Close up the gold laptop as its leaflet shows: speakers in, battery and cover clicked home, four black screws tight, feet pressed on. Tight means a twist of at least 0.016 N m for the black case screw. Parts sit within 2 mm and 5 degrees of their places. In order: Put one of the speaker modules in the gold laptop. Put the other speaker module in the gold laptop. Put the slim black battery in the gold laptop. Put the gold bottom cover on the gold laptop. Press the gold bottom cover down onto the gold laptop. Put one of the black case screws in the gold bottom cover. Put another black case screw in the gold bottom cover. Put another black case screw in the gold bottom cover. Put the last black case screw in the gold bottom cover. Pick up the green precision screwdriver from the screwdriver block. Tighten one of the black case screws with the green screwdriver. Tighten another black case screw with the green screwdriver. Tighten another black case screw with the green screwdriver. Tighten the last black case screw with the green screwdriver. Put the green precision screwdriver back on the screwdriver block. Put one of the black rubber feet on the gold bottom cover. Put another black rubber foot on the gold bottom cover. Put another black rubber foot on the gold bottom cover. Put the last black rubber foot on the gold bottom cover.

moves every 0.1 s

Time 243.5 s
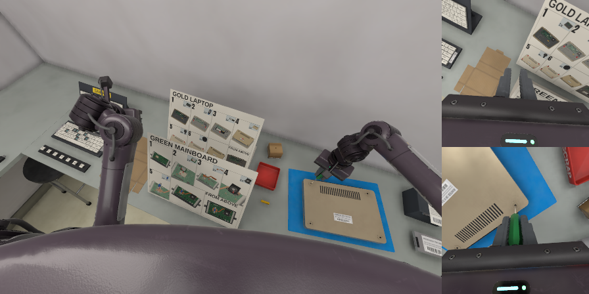C558 R598676324500600500428500569018e614588254 L426623354500583556600500500014e432622255

R499498499
R499496499500495500500e503493505
R499496499500475500500e505488507
R499497498500453500500
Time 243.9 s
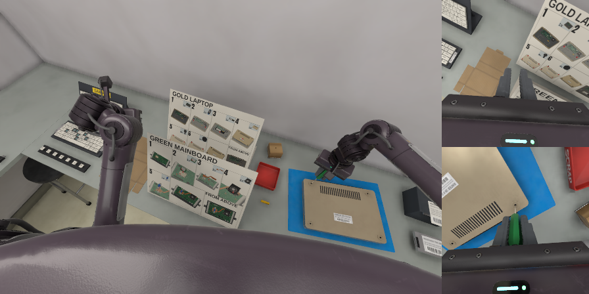C558 R598675324500600500417500556018e616585255 L426623353500583556600500500014e431622254

R500498498500444500500
R500498499500443500500
R500499500500442500500
R499499499500442500500
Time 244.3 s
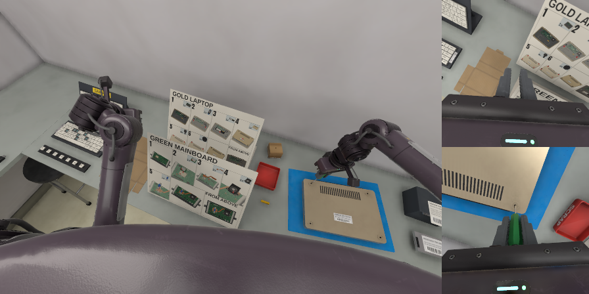C558 R598675324499600500404499472018e617582257 L426623353500583556600500500014e431622255

R499499499501442499500
R500499500501442500500
R499499499500442500500
R499498499500442500500
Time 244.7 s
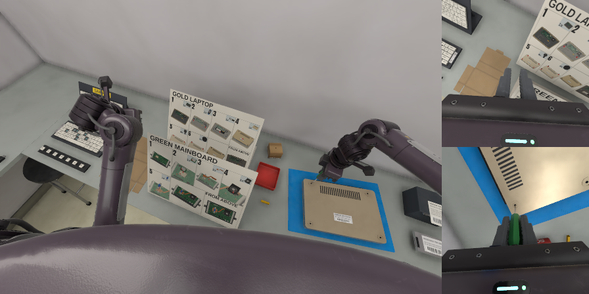C558 R599675324500600500462500408018e618579258 L426623353500583556600500500014e431622255

R499499499500442500500
R499499500500442500500e501492507
R500499500501442500500
R499499499501442500500
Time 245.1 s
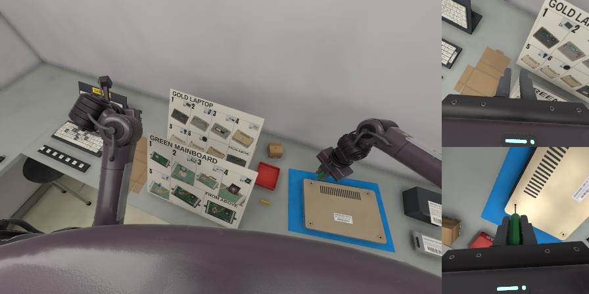C558 R599675325500600500549500413018e619576260 L426623353500583556600500500014e431622255

R499499498500442500500
R499499499500442500500
R499499500500442500500
R498499500500442500500
